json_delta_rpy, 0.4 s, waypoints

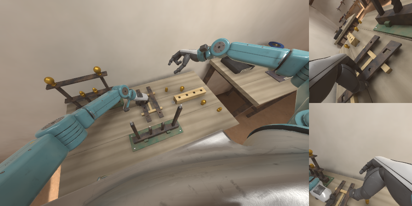R 528 -283 268, 0 70 -71, 100 0 1, 37, tips 15 11 124, 15 82 125, 6 44 74. L 511 -84 28, 14 0 -99, -1 100 0, 15, tips 15 -26 124, 15 -68 125, 6 -43 74. Base. Head -21 57. Camera 125 -24 634, 51 -19 -84, -35 -94 0

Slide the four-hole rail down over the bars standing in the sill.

{"right": {"position": {"x": 0.1, "y": -0.1, "z": 0.0}, "thumb": {"thumb_x": 0.1, "thumb_y": 0.7, "thumb_z": 0.1}, "index": {"index_x": 0.5, "index_y": -0.2, "index_z": 0.4}, "middle": {"middle_x": 0.0, "middle_y": -0.1, "middle_z": -0.6}}, "left": {"position": {"x": 0.1, "y": -0.1, "z": 2.6}, "grip": 0.00, "thumb": {"thumb_x": 2.1, "thumb_y": -22.4, "thumb_z": -7.2}, "index": {"index_x": 3.2, "index_y": 23.6, "index_z": -8.0}, "middle": {"middle_x": 0.1, "middle_y": -0.1, "middle_z": -6.4}}, "base": {"forward": -0.1, "left": -0.1, "turn_left": 0.0}, "head": {"pan": 0.1, "tilt": 0.0}}
